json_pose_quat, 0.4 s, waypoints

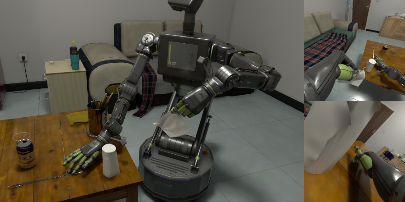R 703 -218 548, 36 -12 -92, 87 -32 38, 1, tips 56 104 75, 21 116 120, 4 124 121, -18 145 97, -40 123 85. L 603 133 884, -11 -64 -76, -98 18 -1, 0, tips 15 -39 125, 18 -52 126, 6 -45 63, -10 -43 56, -22 -42 51. Camera 1427 360 1323, -84 -33 -43, -39 92 5
{"right": {"position": [0.703, -0.218, 0.548], "rotation": [0.158, 0.804, 0.561, 0.116], "gripper": 0.001, "thumb": [0.056, 0.104, 0.075], "index": [0.021, 0.116, 0.120], "middle": [0.004, 0.124, 0.121], "ring": [-0.018, 0.145, 0.097], "little": [-0.040, 0.123, 0.085]}, "left": {"position": [0.603, 0.133, 0.884], "rotation": [0.262, 0.601, -0.721, 0.225], "gripper": 0.000, "thumb": [0.015, -0.039, 0.125], "index": [0.018, -0.052, 0.126], "middle": [0.006, -0.045, 0.063], "ring": [-0.010, -0.043, 0.056], "little": [-0.022, -0.042, 0.051]}}

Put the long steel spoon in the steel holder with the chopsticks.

{"right": {"position": [0.703, -0.218, 0.547], "rotation": [0.156, 0.805, 0.560, 0.115], "gripper": 0.000, "index": [0.023, 0.116, 0.119], "middle": [0.005, 0.120, 0.124], "little": [-0.039, 0.123, 0.085]}, "left": {"position": [0.603, 0.132, 0.884], "thumb": [0.016, -0.052, 0.121], "index": [0.019, -0.041, 0.122], "little": [-0.021, -0.041, 0.051]}}
